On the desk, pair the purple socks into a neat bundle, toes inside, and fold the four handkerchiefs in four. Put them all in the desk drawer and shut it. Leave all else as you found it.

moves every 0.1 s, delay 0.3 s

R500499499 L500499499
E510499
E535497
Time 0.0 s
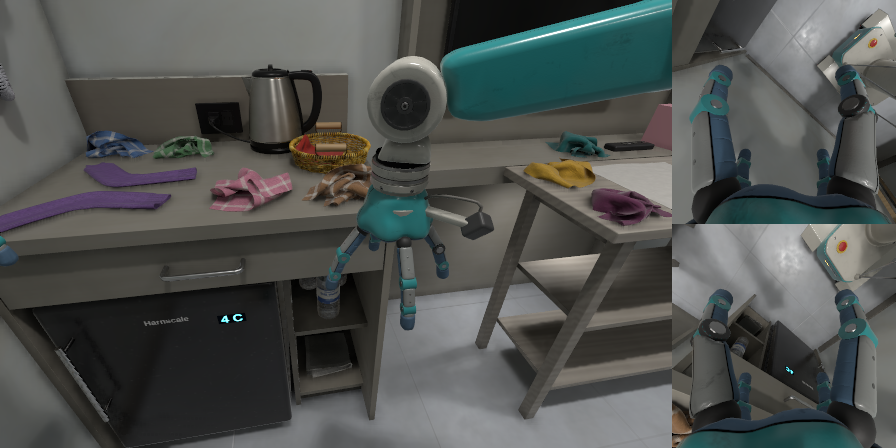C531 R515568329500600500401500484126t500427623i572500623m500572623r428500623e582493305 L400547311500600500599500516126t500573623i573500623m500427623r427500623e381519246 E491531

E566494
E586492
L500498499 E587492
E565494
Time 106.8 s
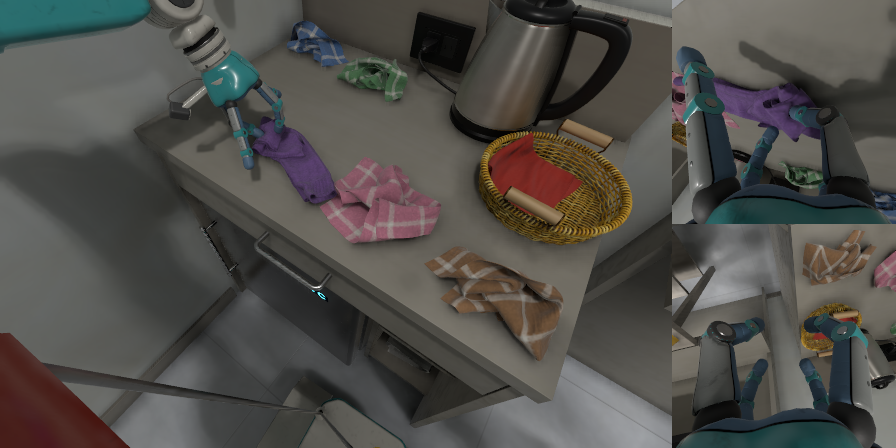C555 R578548266510594532502467594059t500464623i537500623m500536623r463500623e611520191 L472588361543590494411544511022t500518623i592500612m500482623r408500612e406522307 E531554

L501497499
L501496499
L502495500
L502495500
L502495499
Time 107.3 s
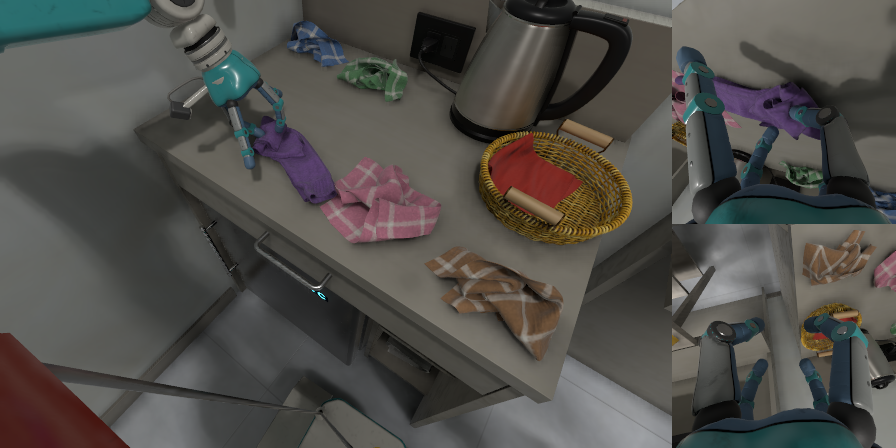C555 R578548266510594532502467594059t500464623i537500623m500536623r463500623e611520191 L472587361543590494411544511022t500518623i592500612m500482623r408500612e406522307 E531554

L503495498501500499500
L503495499
L503495499500500500500
L503495499
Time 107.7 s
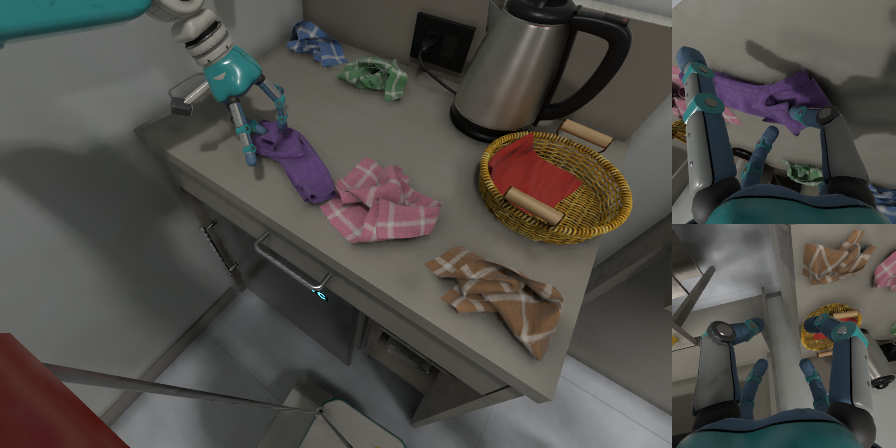C555 R578548266510594532502467594059t500464623i537500623m500536623r463500623e611520191 L473585360543590494411544511022t500518623i592500612m500482623r408500612e406522308 E531554

L504496498
L504496498
L503496498
L503496499
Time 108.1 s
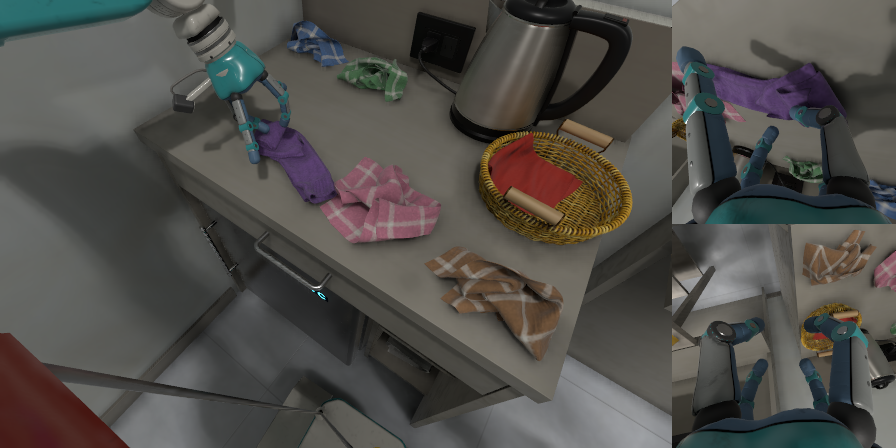C555 R578548266510594532502467594059t500464623i537500623m500536623r463500623e611520191 L475584360544590495411544512022t500518623i592500612m500482623r408500612e406522308 E531554

L502497499
L502498499
L501498499
hold
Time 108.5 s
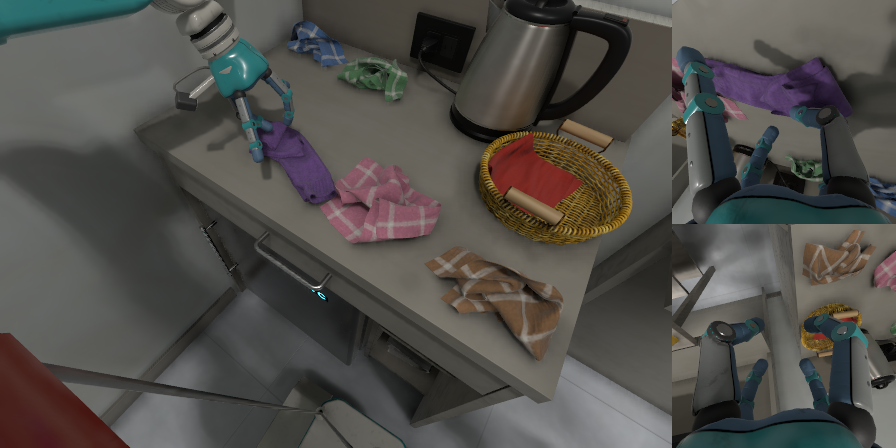C555 R578548266510594532502467594059t500464623i537500623m500536623r463500623e611520191 L476583360544590495411544512022t500518623i592500612m500482623r408500612e407522308 E531554

hold
hold
L500496499499498501500t500502500m500498500
L502494498499495503500
L503491497498492505500
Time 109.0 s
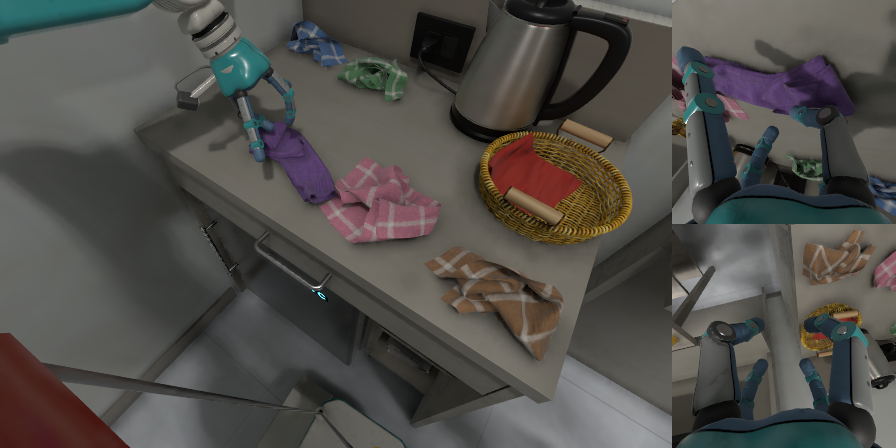C555 R578548266510594532502467594059t500464623i537500623m500536623r463500623e611520191 L477583359544590494411544512022t500518623i592500612m500482623r408500612e407522308 E531554

L504488496497491506500
L504488496496490506500
L505490496496488506500
L506493495496487506500
